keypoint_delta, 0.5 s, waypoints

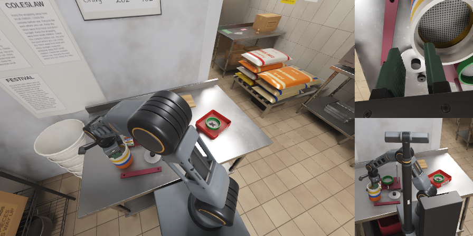R -287 567 289, 0 100 0, -57 0 82, 26. Base. Head -18 48. Camera 747, 0 75 67, 100 0 0

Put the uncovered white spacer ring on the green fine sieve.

R502545501499500500499500500 B500500500
